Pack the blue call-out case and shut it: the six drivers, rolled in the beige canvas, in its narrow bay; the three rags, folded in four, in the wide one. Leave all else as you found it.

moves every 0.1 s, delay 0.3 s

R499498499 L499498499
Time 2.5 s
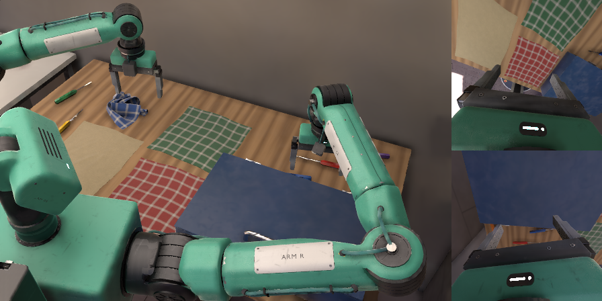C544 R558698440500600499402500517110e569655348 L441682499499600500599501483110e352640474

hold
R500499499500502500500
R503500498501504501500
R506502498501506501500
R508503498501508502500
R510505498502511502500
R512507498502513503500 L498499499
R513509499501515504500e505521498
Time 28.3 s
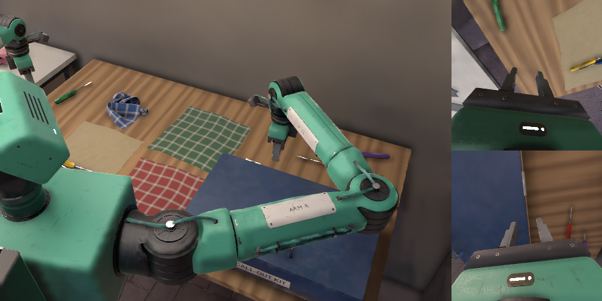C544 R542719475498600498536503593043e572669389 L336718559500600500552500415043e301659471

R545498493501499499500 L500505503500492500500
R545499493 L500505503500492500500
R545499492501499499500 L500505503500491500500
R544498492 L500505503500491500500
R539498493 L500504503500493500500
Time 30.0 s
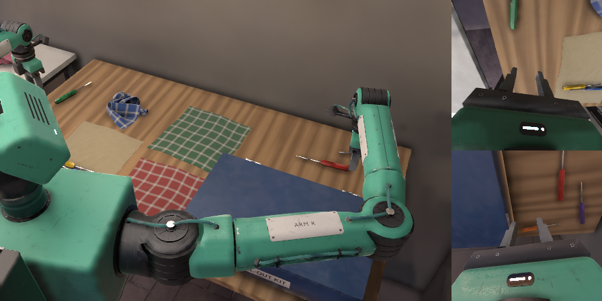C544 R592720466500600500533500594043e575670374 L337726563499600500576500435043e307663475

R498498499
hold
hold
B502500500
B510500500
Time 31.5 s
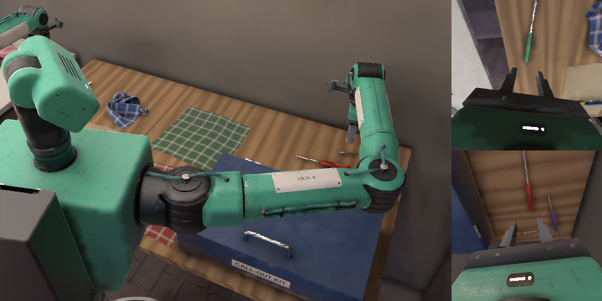C544 R597720496500600500533500594043e580670402 L342726593499600499576500435043e312663502

hold
hold
hold
hold
hold
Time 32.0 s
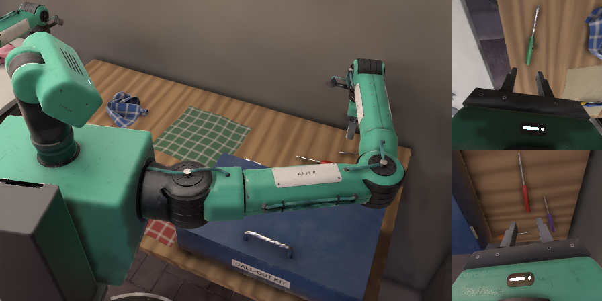C544 R597719498500600501533500595043e581670407 L341725594499600500576500436043e312662506

hold
R500505498 L499504497
R501514499 L499512496
R502524499 L499520494
R502530499500501500500 L498525493
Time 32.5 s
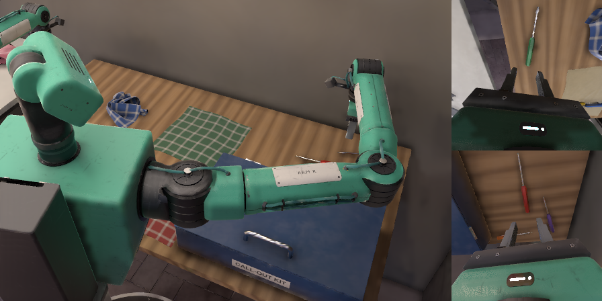C544 R597720499500600500533500595043e581670407 L342726595499600500576500436043e312663506

R502533498 L498528492
R502533498 L498528492501500499500
R502533498 L499528493e499512500
R501533498500501499497 L499528496500499500497
R501534498 L499528498
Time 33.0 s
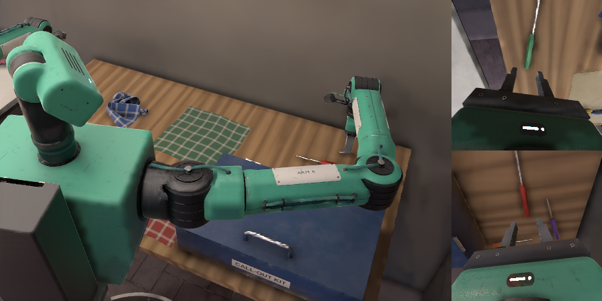C544 R598736499500600500533500594043e581672407 L341739592500600500576500435043e310668505

R500532499 L499528499
R499525500 L499522499
R499516500 L499514499
R499508499 L499506498
hold
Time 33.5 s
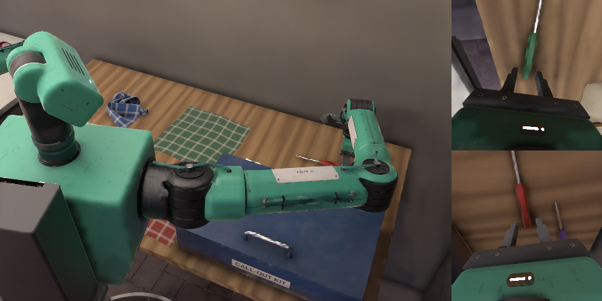C544 R599755498500600500534500594040e580677409 L341755591500600499577500436040e310675505

hold
R499497499500500500469 L500498499501500500469
hold
hold
hold
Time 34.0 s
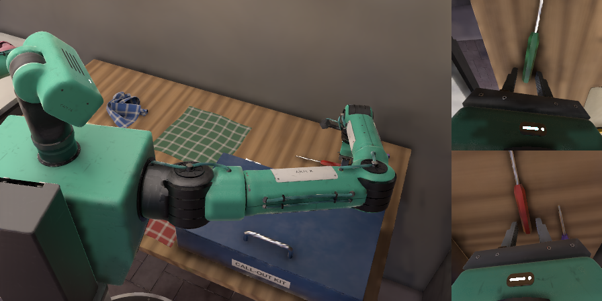C544 R599758498500600500534500594040e580678410 L341758590500600500577500436040e310677505

hold
hold
R499493499 L499492498
R499486500 L499484497
R498479501 L499475496
R497474501 L499470494e496486499
